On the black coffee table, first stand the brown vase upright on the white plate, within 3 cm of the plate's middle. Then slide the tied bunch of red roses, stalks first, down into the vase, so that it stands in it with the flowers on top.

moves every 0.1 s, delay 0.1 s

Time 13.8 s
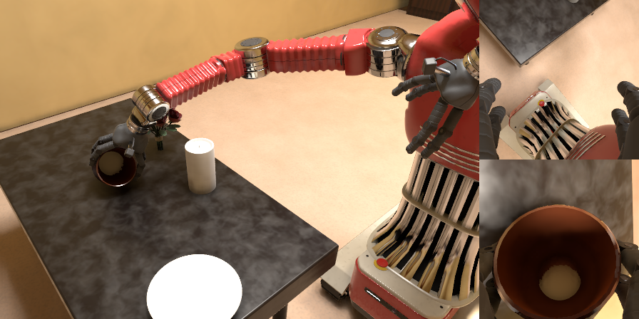C535 R410659472445583502418446484105t518437647i518559647m482562646r482436647e509599518 L586595421459585533504465594126t518574647i518426647m482426647r482574647e623572325

Rm500455498
Ri500460498
hold
hold
hold
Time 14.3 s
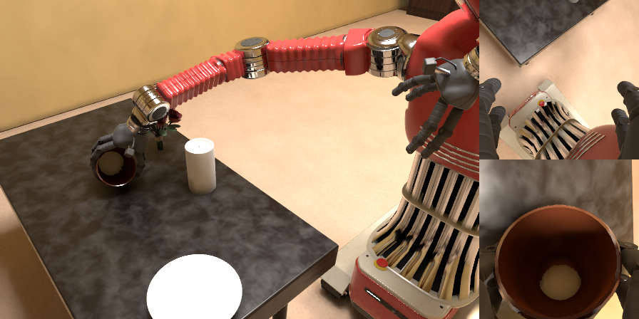C535 R410659472445583502418446484104t519439647i518559647m482562647r482438647e509599518 L586595421459585533504465594126t518574647i518426647m482426647r482574647e623572325

hold
hold
R501500501
hold
hold
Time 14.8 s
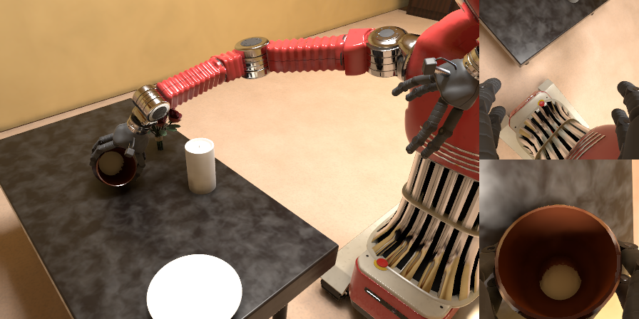C535 R410659472445583502418446484104t519439648i518559647m482562647r482438647e509599519 L586595421459585533504465594126t518574647i518426647m482426647r482574647e623572325

hold
R502492499499501499500
R503483497497502499500
R506473490494502499500
R512469484491503497500
